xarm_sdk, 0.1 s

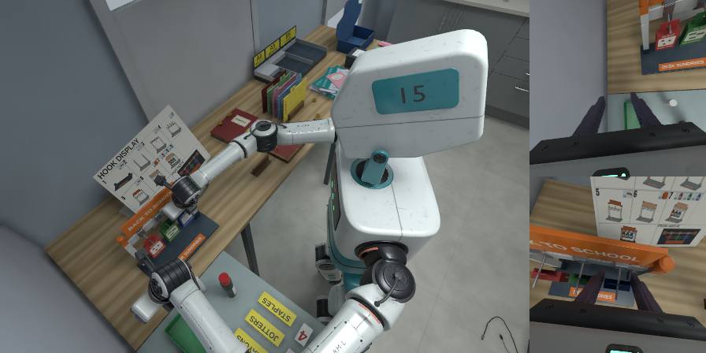R 653 -32 148, 39 -24 -89, -51 -86 0, 60. L 624 295 215, 49 5 -87, -40 -87 -27, 60. Base. Camera 265 450 1012, 9 -60 -79, -99 -9 -5
right.set_servo_cartesian([652.8, -31.9, 148.2, 179.7, -27.3, -30.5])
right.set_gripper_position(397)
left.set_servo_cartesian([623.7, 295.3, 214.8, -162.5, -24.1, -32.1])
left.set_gripper_position(398)
base.move(0.0, 0.0, 0.0)

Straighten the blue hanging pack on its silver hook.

right.set_servo_cartesian([650.3, -29.9, 149.2, 179.7, -27.3, -30.5])
base.move(-0.1, 0.0, 0.0)
